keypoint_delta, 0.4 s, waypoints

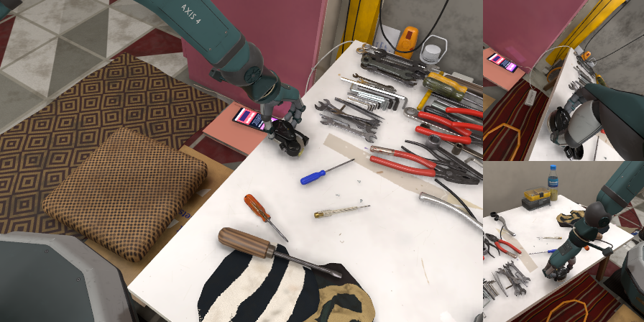R 81 659 651, 3 99 -12, 76 6 65, 41, tips 11 21 124, 18 74 108, 5 79 126. Camera 1086, 0 76 64, 100 0 0

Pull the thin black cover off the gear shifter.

R506499494505503524481500495t510514498i499498500m499497500
